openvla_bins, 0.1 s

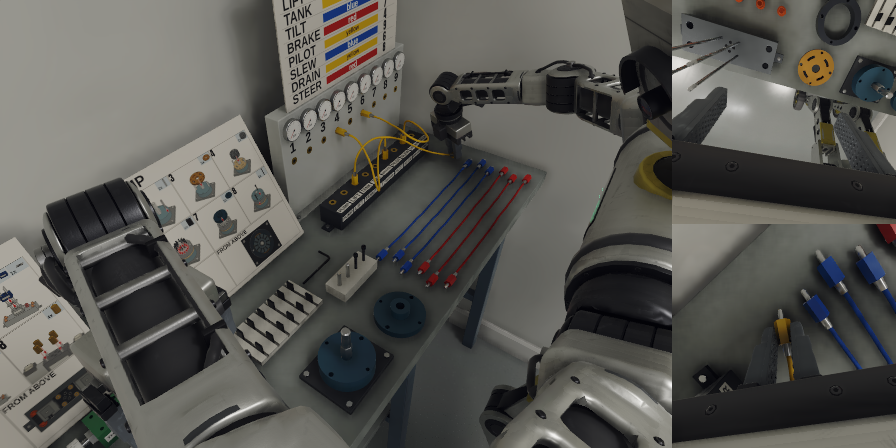R 324 -197 1255, 30 61 73, 45 58 -67, 15. L -151 160 457, 4 74 67, 57 -57 60, 110. Base. Camera 735, -4 -74 -67

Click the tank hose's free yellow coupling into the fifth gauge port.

134 133 115 128 128 128 0 128 128 128 128 128 128 255 128 128 128
